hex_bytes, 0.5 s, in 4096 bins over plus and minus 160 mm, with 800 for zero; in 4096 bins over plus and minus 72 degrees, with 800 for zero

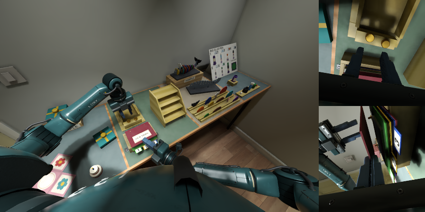R -65 489 256, -77 10 62, 5 99 -10, 1. L -175 465 402, 7 100 4, 83 -8 54, 32. Base. Head 10 45. Camera 578, 0 71 71, 100 0 0

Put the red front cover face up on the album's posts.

800800800800800800FFF87C7EF81B8748165E8B56800800800800800
